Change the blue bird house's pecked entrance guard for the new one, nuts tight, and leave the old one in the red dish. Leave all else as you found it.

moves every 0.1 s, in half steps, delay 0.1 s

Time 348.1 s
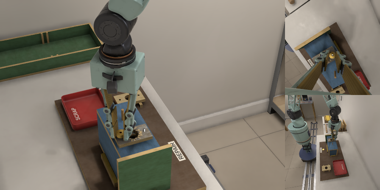C538 R485722492500600500401500514024e550541475

R502500499500420500500
R502500499500420500500
R502500499500422500500
R502500499500422500500
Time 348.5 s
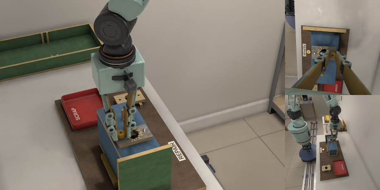C538 R485722492500600500411500455024e550541475

R502500499500420500500
R502500499500420500500
R502500499500420500500
R503500501500420500500
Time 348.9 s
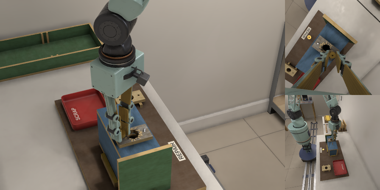C538 R484722492500600500445500416024e550541475

R503500501500422500500
R503500501500422500500
R503500501500420500500
R503500501500420500500
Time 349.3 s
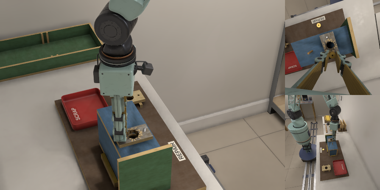C538 R485722492500600500502500400024e550541475

R503500501500420500500
R501500502500420500500
R501500502500422500500
R501500502500422500500
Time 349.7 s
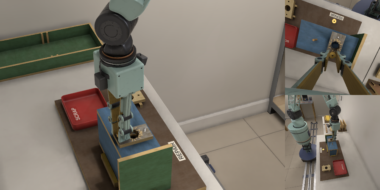C538 R485722492499600500565500424024e550541475

R501500502502420499500
R501500502502420499500
R501500502500422500500
R499500503500420500500
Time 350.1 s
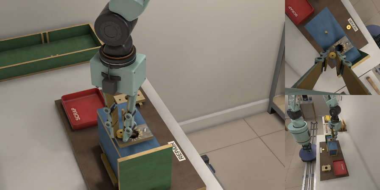C538 R485722492500600500596500474024e550541475

R499500503502420499500
R499500503502420499500
R499500503500422500500
R499500503500422500500
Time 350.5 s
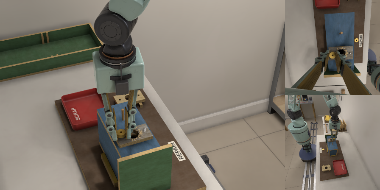C538 R485722492500600500594500533024e550541475

R499500503500420500500
R498500501500420500500
R498498501500430500500
R498494501501460502500
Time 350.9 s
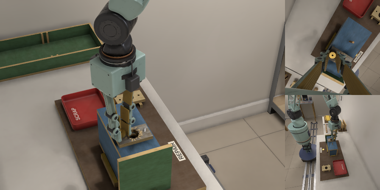C538 R485722492500600500565500576024e550541475

R498488501
R498486501
R500488500
hold
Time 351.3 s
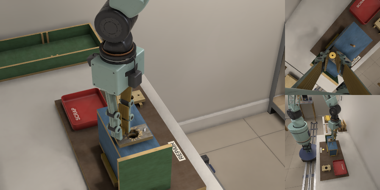C538 R485720492500600500557500582024e552539474

hold
hold
R502484504499512498500
R505472511500524500500
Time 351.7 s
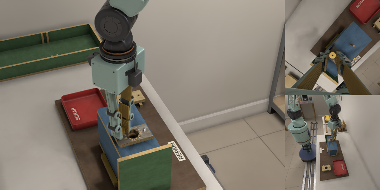C538 R485718492500600500560500580024e553539474

R520470532500542500500
R535480554500558500500
R546490571499568498500
R550496580501572497500
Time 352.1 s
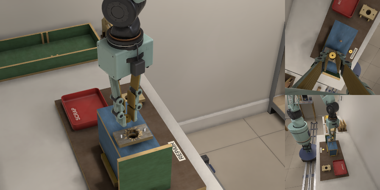C538 R492713503499600499586501550024e560536479

R552502584501572497500
R552502584504572498500
R552502584504574498500
R552508579503574496500
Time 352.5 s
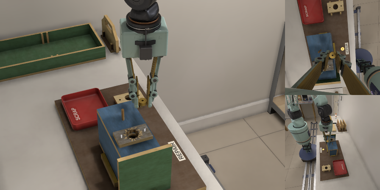C538 R503714521499600498600501497024e566535489

R545524569503572496500
R534544557503572496500
R523570538505572496500
R513590523505570497500
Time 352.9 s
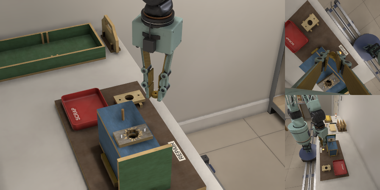C538 R511723533500600498583499445024e564539500

R503606507504566498500
R501610502502562499500
R498610501503554501500
R499602498503546501500
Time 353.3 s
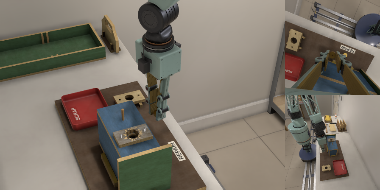C538 R511743535501600499553499415024e553549507

R499582498501528502500
R499560498501512502500
R502538499
R502526499
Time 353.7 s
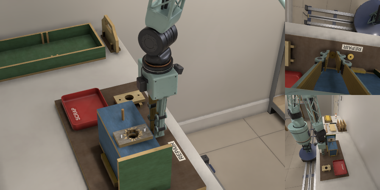C538 R511760534500600500537500407024e540563516

R500516500
R500514500500498500520
R500510500
hold
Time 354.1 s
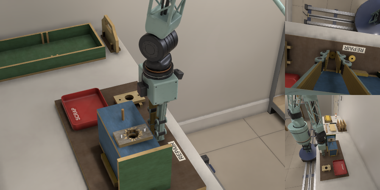C538 R511763534500600500538500407027e538565517

hold
hold
hold
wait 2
R500486500500502500500
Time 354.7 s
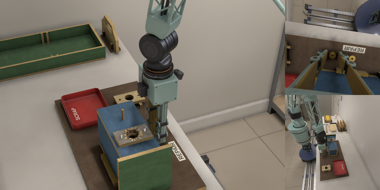C538 R511763534500600500538500407044e538565517

R500466500500506500500
R500442500496522502500
R500432500493542503500
R500430500491558504500
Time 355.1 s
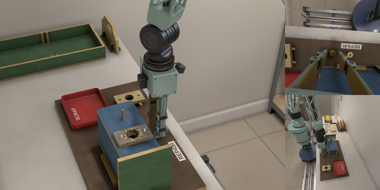C538 R511752535498600498522498402044e546557514

R499434498488566503500
R497438499487570504500
R498438501487572504500
R500438500487570504500
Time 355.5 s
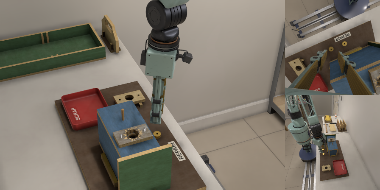C538 R511738534492599492470490405044e558547511

R499438498487568506500
R500440500487570506500
R498440496487570504500
R496446491486570502500
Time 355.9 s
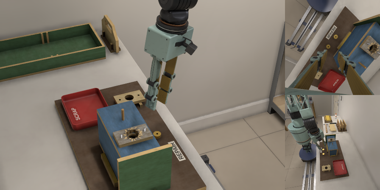C538 R511726534484598490431482430044e567541507

R492454484483568502505
R490464474480566501500
R485470465479566501510
R482478453478566500500
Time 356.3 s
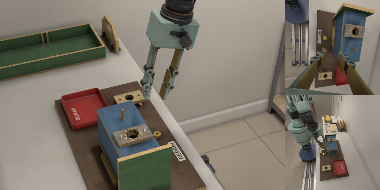C538 R509716528477596488405475482053e576534500

R479486448475566499506
R478490444471566501500
R478490444471566501505
R477490442471564500500
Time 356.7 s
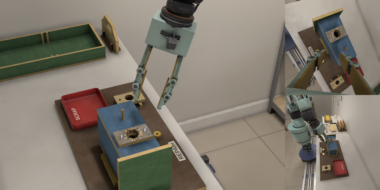C538 R504713517470594484409478536064e577532495

R476492441471564501505
R478490444471566501500
R479490443471564500505
R476498445474560501500
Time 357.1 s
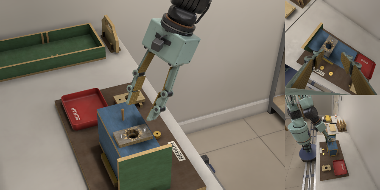C538 R499711504462591482439490578074e577530490

R476508450476552501500
R479526466483534502500
R482540482492514502500
R486538494496504502500
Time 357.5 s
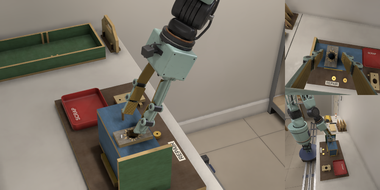C538 R495716496457589483463500593074e571532488

R492524497
R499510498
hold
hold
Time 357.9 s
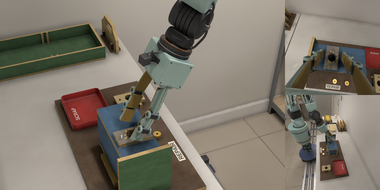C538 R494720496457589483463500593074e567535490

hold
R500508500
R500516500
R498522501
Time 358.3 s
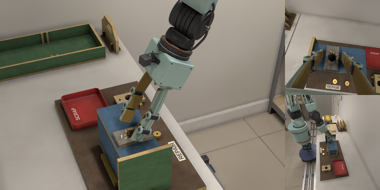C538 R494721496457588483463500593074e566536491

R500520500
R500516500
R500512500
hold
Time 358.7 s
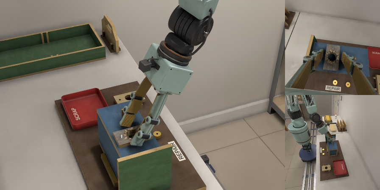C538 R493725496457588483463500593074e562538493

hold
hold
R498500501500500500470
hold
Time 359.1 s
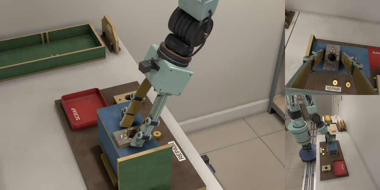C538 R493725496457588483463500593074e562538493

R500500500
hold
hold
hold
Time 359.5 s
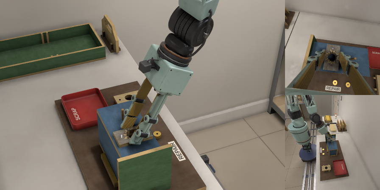C538 R493725496457588483463500593055e562538493

hold
hold
R500496500
R500484500
R500474500
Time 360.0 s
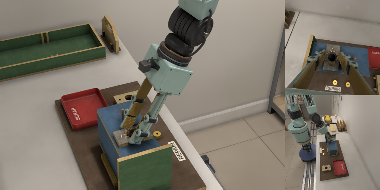C538 R493724496457588483463500593054e564537492

R500468500
R499470498
R499478498
R500486500
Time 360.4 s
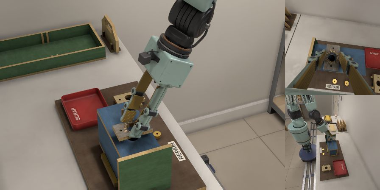C538 R493717496457589483463500593054e569533489

hold
hold
hold
hold
